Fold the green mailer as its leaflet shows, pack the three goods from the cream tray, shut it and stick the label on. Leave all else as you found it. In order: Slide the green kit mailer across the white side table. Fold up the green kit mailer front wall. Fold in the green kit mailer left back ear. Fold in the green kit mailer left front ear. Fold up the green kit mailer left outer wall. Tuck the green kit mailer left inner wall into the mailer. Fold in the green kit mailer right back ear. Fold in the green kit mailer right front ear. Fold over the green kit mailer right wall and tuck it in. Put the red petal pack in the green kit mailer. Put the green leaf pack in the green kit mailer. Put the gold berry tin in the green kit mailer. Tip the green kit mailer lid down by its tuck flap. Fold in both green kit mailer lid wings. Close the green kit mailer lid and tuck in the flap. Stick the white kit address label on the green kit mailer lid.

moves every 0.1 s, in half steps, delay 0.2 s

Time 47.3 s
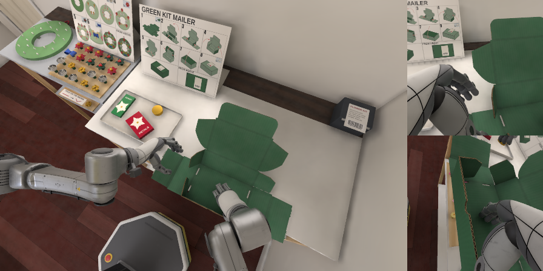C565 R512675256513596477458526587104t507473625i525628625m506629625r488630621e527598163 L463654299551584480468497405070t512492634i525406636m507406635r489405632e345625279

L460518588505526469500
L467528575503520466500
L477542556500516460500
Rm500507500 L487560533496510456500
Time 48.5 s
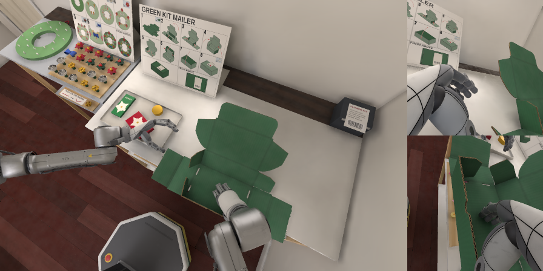C565 R512675256513596477458526587104t507473625i525628625m507629625r488630621e527598164 L454669324579550465450521416081t511498634i525401635m507401635r489400632e330623280

Rm500506501 L545528482
L544520480500500496500
L542512480
L539504482502500498500
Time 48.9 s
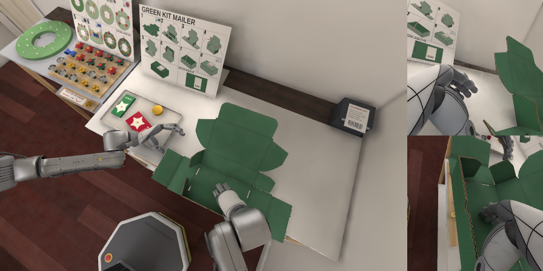C565 R512675257513596477458526587104t507473625i525628625m507629625r488630621e527598164 L462674320580547464450522416082t511498634i525400635m507400635r489399632e338625278

Rm499506500 L533500487502500498500
L529498487498500496500
L527496489488500497500
L527490491478500500500
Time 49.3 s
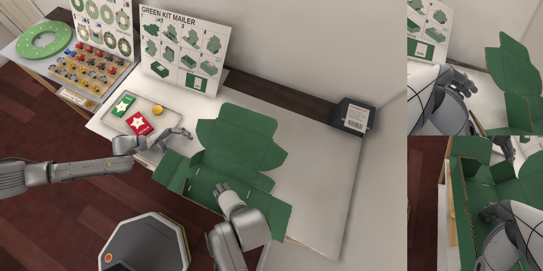C565 R512675257513596477458526587104t507473625i525628625m507629625r488630621e527598164 L470675317581545464450523417082t511498634i525400635m507400635r489399632e346627275

L530484493466502503500
L530482495456502506500
L528482495455504508500t500498500
L529484491455508510500t500497500i500501500m500502500r500501500
